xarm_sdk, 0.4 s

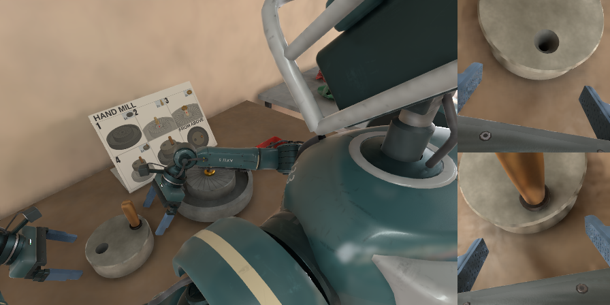R 489 184 69, 7 62 -78, 99 -12 0, 110. L 507 396 73, -6 -61 -79, -100 10 0, 110. Base. Camera -28 276 624, 65 -48 -59, -62 -78 -6
right.set_servo_cartesian([489.3, 184.5, 68.8, -179.9, -38.3, 83.3])
right.set_gripper_position(848)
left.set_servo_cartesian([506.9, 396.2, 73.0, 179.9, -38.1, -95.4])
left.set_gripper_position(850)
base.move(0.0, 0.0, 0.0)

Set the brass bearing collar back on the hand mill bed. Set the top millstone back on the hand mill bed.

right.set_servo_cartesian([490.2, 200.9, 34.0, -179.9, -38.3, 83.8])
left.set_servo_cartesian([506.4, 380.0, 33.4, 179.9, -38.1, -94.8])
base.move(-0.1, 0.0, 0.0)
